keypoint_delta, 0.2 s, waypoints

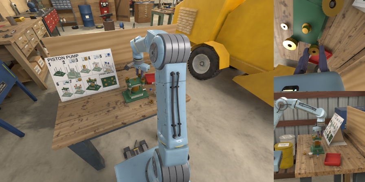R 8 418 615, 0 100 0, -81 0 59, 26. Base. Camera 573, 0 69 73, 100 0 0

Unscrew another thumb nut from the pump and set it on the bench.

R498500494500500521500500479 B500500500
